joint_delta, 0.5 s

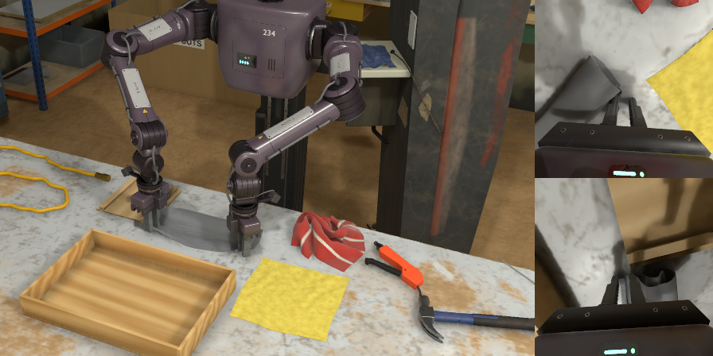R joints 88 22 -120 75 -60 6 65, 534 -146 16, 0 0 -100, -98 18 0, 18. L joints 85 22 -114 74 -64 3 99, 530 130 15, -1 0 -100, 71 71 -1, 18. Torso joints 760. Base. Camera 1833 669 1114, -80 -29 -53, -37 93 3

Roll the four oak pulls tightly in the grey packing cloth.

R529511512516473514492500 L530510509516474515477500 B500500500
